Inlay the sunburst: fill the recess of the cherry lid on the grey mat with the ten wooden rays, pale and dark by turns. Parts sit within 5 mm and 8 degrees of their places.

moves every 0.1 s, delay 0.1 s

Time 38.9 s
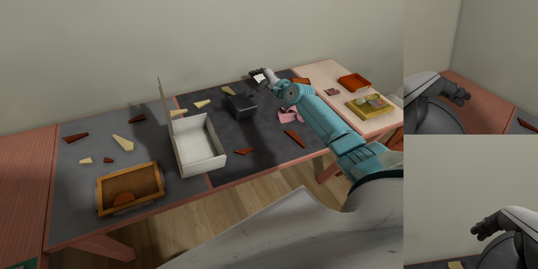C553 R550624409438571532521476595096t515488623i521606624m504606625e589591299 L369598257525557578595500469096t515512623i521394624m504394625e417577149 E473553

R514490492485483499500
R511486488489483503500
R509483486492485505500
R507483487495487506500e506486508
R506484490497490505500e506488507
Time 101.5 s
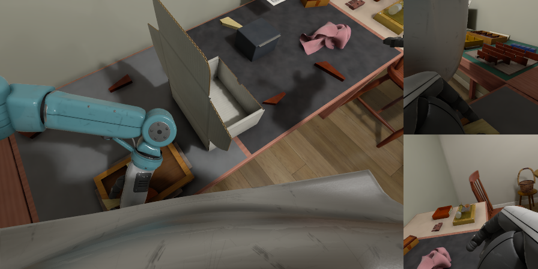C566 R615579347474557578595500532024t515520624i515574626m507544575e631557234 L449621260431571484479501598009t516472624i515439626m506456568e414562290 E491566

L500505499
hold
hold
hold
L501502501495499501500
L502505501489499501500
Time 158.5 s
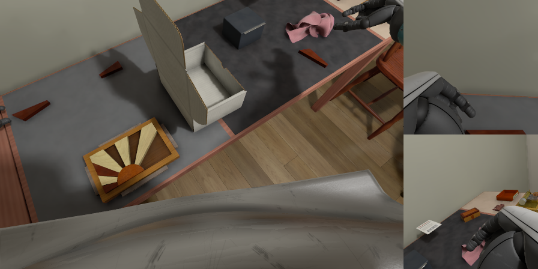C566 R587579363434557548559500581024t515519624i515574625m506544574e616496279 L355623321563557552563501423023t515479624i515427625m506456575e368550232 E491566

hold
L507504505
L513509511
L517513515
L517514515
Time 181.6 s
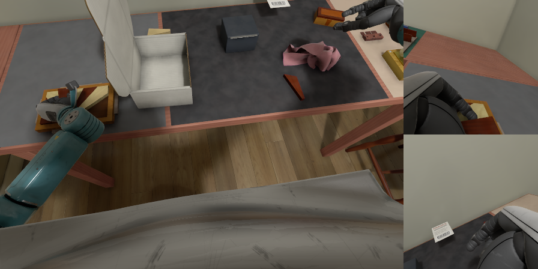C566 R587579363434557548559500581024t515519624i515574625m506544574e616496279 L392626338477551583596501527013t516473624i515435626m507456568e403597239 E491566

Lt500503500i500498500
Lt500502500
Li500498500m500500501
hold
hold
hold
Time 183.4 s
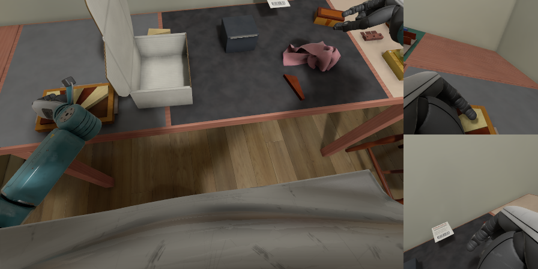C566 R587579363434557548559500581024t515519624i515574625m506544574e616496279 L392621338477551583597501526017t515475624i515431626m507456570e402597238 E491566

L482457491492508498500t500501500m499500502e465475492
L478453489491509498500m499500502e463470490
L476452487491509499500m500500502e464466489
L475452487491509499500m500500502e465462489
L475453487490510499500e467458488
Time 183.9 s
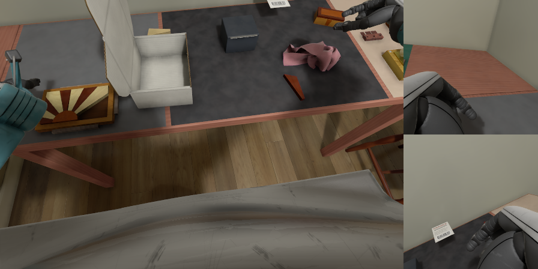C566 R587579363434557548559500581024t515519624i515574625m506544574e616496279 L383600333490563577599501513017t515476624i515431626m506456573e385584234 E491566

L475453487490510499500e470455488
L475453487490509500500e474454488
L475453486490509500500
L474453486490509500500
L474454487490509501500
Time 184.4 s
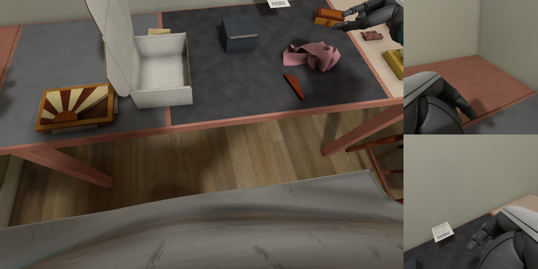C566 R587579363434557548559500581024t515519624i515574625m506544574e616496279 L370575326502575566600501496017t515476624i515431626m506456574e370561227 E491566

L475453487491510501500
L475454487491510501500
L475454487491509501500
L475454487490509502500
L475454486490509503500
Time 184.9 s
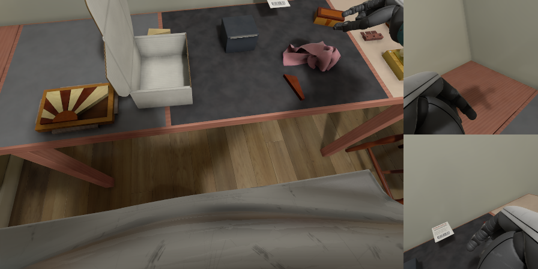C566 R587579363434557549559500581024t515519624i515574625m506544574e616496279 L356549318511586549597500477017t515476624i515431626m506456574e366536221 E491566

L476456486491509503500
L480464489493507502500
L485473493495506502500
L492486496
L497495499
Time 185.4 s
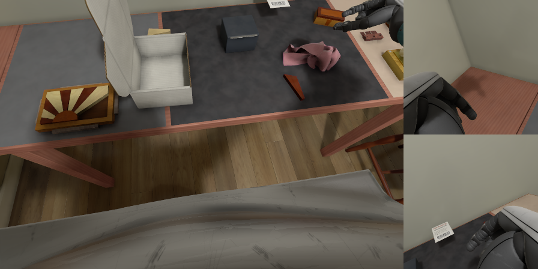C566 R587579363434557549559500581024t515519624i515574625m506544574e616496279 L346531311513593536593501464017t515476624i515431626m506456574e368517218 E491566

L499500500
hold
hold
hold
hold
B502496498
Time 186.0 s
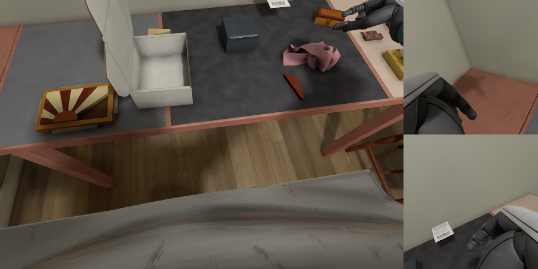C566 R587579363434557548559500581024t515519624i515574625m506544574e616496279 L346530311513593536593501464017t515476624i515431626m506456574e368517218 E491566

B506489494
B511480489
B515471484
B519464480
B522457477
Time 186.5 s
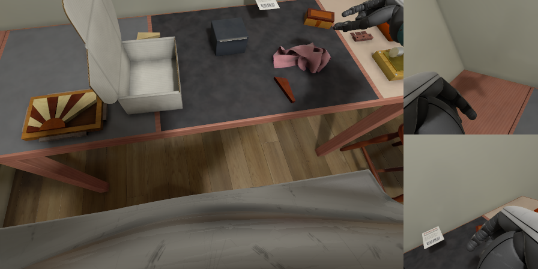C566 R587579363434557549559500581024t515519624i515574625m506544574e616496279 L346530311513592536593501464017t515476624i515431626m506456574e368517218 E491566

B525452475
B528447472
B529443469
B530440468
B531439467
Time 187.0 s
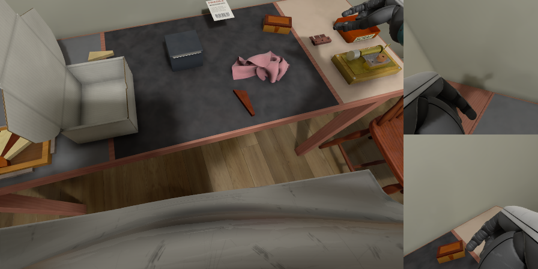C566 R587579363434557548559500581024t515519624i515574625m506544574e616496279 L346530311513593535593501464017t515476624i515431626m506456574e368517218 E491566

B531439467
B530440468
B529442469
B528445471
B526450473
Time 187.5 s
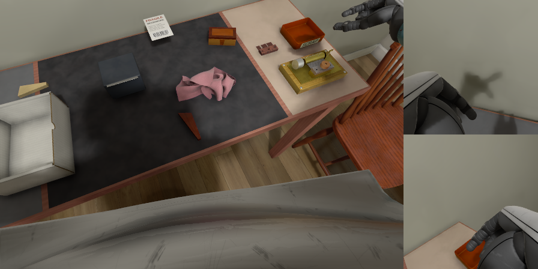C566 R587579363434557548559500581024t515519624i515574625m506544574e616496279 L346530311513593535593501464017t515476624i515431626m506456574e367517218 E491566

B523455476
B520461479
B517468483
B513476487
B508485491
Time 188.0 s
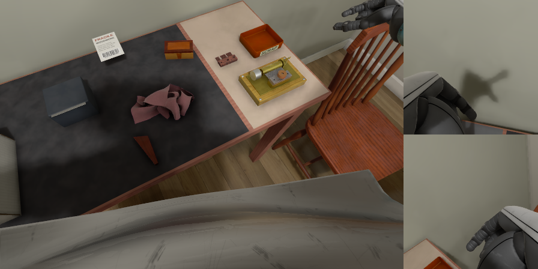C566 R587579363434557548559500581024t515519624i515574625m506544574e616496279 L346530311513593535593501464017t515476624i515431626m506456574e367517218 E491566

B504493496
hold
hold
hold
hold
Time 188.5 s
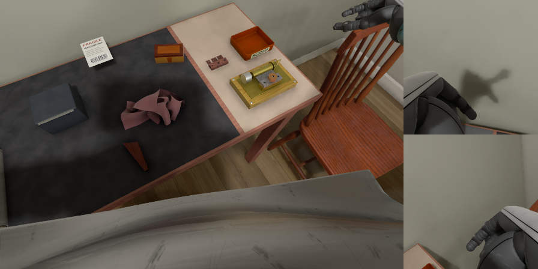C566 R587579363434557548559500581024t515519624i515574625m506544574e616496279 L346530311513593536593501464017t515476624i515431626m506456574e368517218 E491566

E501501
E513499
E539494
E572488
E598484
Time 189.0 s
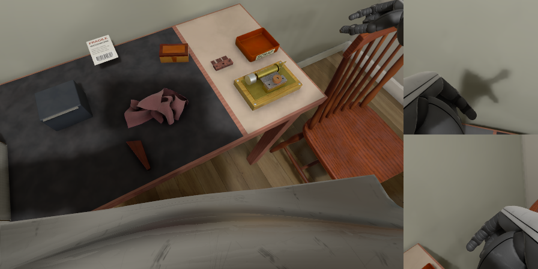C565 R594579358437557552563500577024t515519624i515574625m506544574e618496272 L350530319515593535591501459017t515476624i515431626m506456574e367517225 E494565

E607482
E596484
E567489
hold
hold
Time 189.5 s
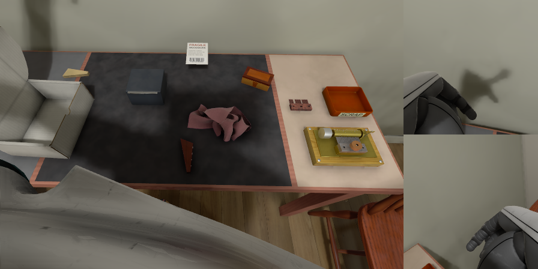C560 R643580294471557577593500536024t515519624i515574625m506544574e621498207 L412532382530593523559501419017t515476624i515431626m506456574e380518292 E524560

hold
hold
hold
hold
L494509505i500499499
L488520510499501501500t500504500i500496499
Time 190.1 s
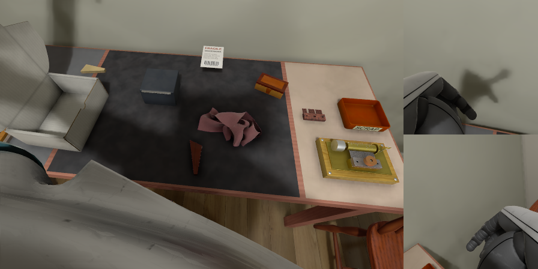C560 R644580289473557577594500533024t515519624i515574625m506544574e620498204 L416532384531593522556501417017t515476624i515431626m506456574e381518295 E526560

L485532512497504505500i500496500
L487540510495508509500
L493544505494511512500
L500544500493512513500
L506542495494512513500
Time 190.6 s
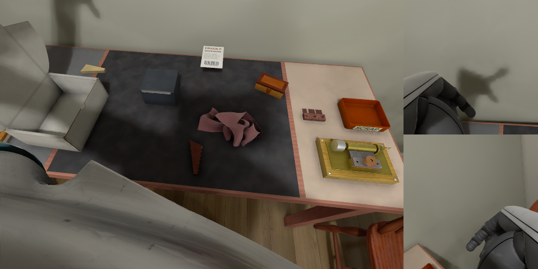C560 R644580289473557577594500533024t515519624i515574625m506544574e620498204 L410549388522597513547501412023t515479624i515427625m506456574e381526297 E526560

L511541490494512514500
L514541487495512514500e500525503
L516542484496512514500e501525503
L517544484497512513500e500525499
L515545485497513513500e501522499
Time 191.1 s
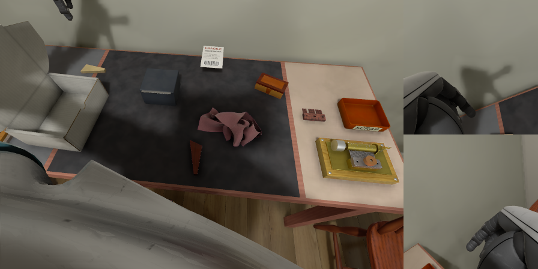C560 R644580289473557577594500533024t515519624i515574625m506544574e620498204 L416573382496600500525501403023t515480624i515427625m506456574e381538298 E526560

L511549490498514512500e502519500
L503551498498514511500e501518498
L490547511499515510500e503518500
L479539524500514508500e506521503
L471531532501512506500
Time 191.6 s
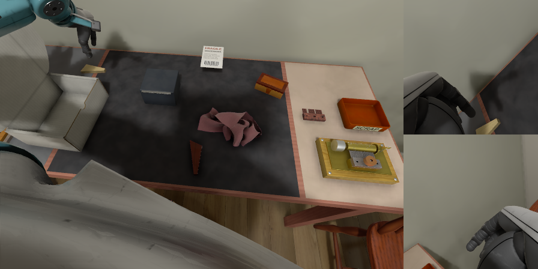C560 R644580289473557577594500533024t515519624i515574625m506544574e620498204 L417595380477597501502501400023t515480624i515427625m506456574e382547298 E526560

L467524537501509503500
L466524536500505500500
L469527533500502498500
L478529524
L487526514
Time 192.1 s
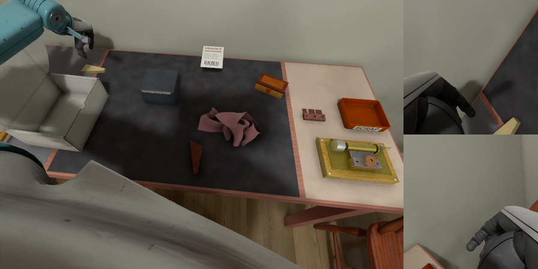C560 R644580289473557577594500533024t515519624i515574625m506544574e620498204 L401610397473596504487500401023t515480624i515427625m506456574e389559303 E526560

L494515505
L498505501
hold
hold
L500500501500500499500
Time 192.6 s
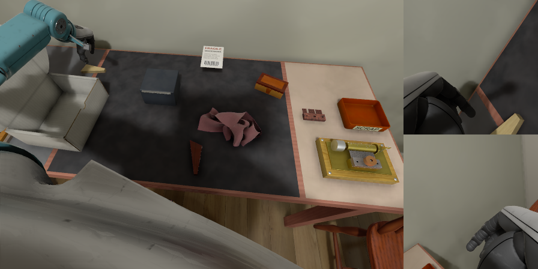C560 R644580289473557577594500533024t515519624i515574625m506544574e620498204 L397618401474596504488501401023t515480624i515427625m506456574e393564305 E526560

hold
L498503501
L495510500
L494518500
L493523501
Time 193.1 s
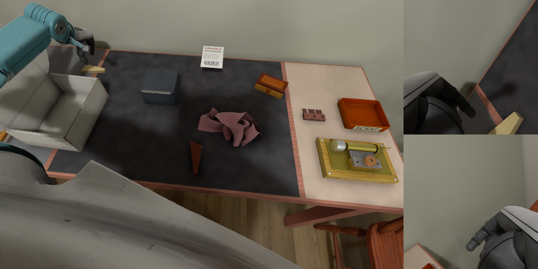C560 R644580289473557577594500533024t515519624i515574625m506544574e620498204 L396620401475597504488501401023t515480624i515427625m506456574e393564305 E526560

L493523501
L495521501
L497517501
L498513500
L499507500
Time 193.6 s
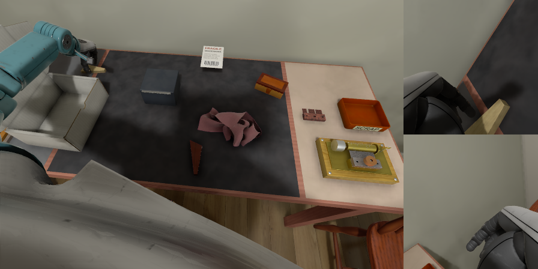C560 R644580289473557577594500533024t515519624i515574625m506544574e620498204 L394631402475597504487501401023t515480624i515427625m506456574e397569306 E526560

hold
L500501500
L500501500t500497500i500503500
Lt500495500i500505500
Lt500495500i500505500
Lt500495500i500505500
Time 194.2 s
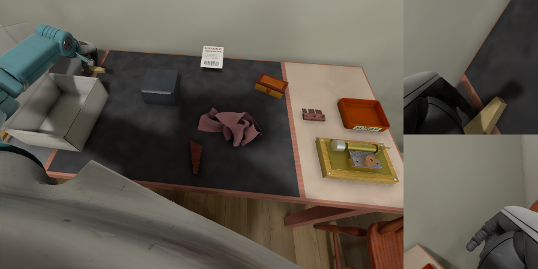C560 R644580289473557578594500533024t515519624i515574625m506544574e620498204 L393632402474597504488501401019t515478624i515430626m506456574e398570306 E526560

Lt500496500i500506500
Lt500496500i500506500
Lt501499500i500502499
L500501500t501495499i501506498m500500499
Lm500500497
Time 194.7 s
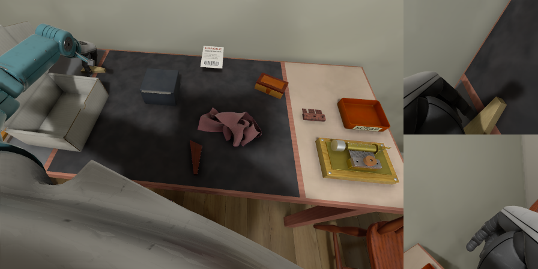C560 R644580289473557577594500533024t515519624i515574625m506544574e620498204 L393632402475597504487501401015t515475625i515434626m506456574e397570306 E526560

Lt501494499
Lm500500497
Lm500500497
L500500500m500500497
L500498500
L500495500t501496499m500500498
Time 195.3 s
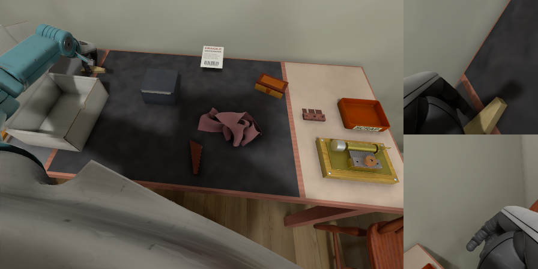C560 R644580289473557577594500533024t515519624i515574625m506544574e620498204 L393632402474597504487501401014t514474624i516434625m506456569e398570306 E526560

L500489500i500504499
L499483501
L498472503
L497461507500500501500m500500501
L494453514500500502500
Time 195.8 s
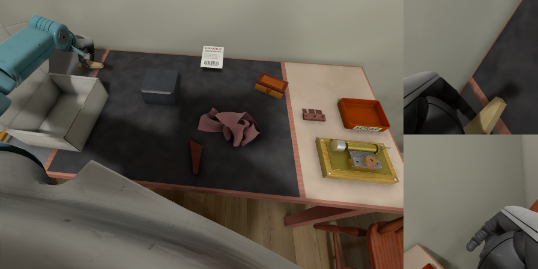C560 R644580289473557577594500533024t515519624i515574625m506544574e620498204 L393623402474597504487501401014t515475624i515434625m506456567e395565306 E526560

L492450520501499502500
L490450524501499503500
L488452527500500505500
L487451525500500505500
L486450521501500505500
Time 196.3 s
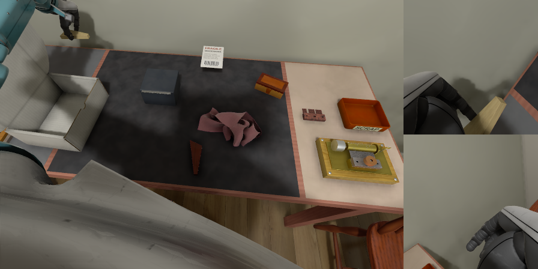C560 R644580289473557578595500533024t515519624i515574625m506544574e620498204 L388600412470595505488501401014t515474624i515434625m506456568e400558315 E526560

L483448512501500505500
L481447503501500505500
L480447494501500504500t500495499i501505499
L480448488
L480450482500500501500t500496499i500504499
